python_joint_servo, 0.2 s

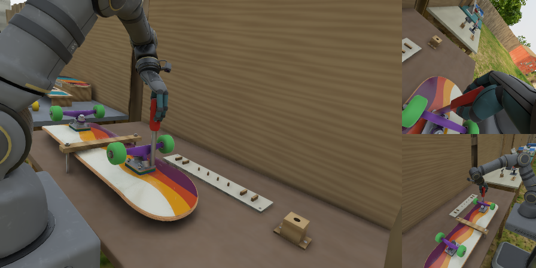R joints 13 27 55 91 -41 106 150, 410 101 234, 0 0 -100, -24 -97 0, 23, tips 12 22 104, 17 56 105, 3 58 105. Torso joints 585. Base. Camera 33 -398 377, 72 64 -28, 68 -72 14
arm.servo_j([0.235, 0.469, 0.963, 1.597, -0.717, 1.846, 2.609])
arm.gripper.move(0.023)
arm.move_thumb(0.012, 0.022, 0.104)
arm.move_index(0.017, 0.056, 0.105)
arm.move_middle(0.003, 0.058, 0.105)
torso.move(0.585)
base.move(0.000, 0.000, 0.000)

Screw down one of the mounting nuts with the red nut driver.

arm.servo_j([0.228, 0.471, 0.952, 1.589, -0.707, 1.853, 2.621])
arm.gripper.move(0.008)
arm.move_thumb(0.014, 0.036, 0.100)
arm.move_index(0.017, 0.047, 0.102)
arm.move_middle(0.003, 0.053, 0.103)
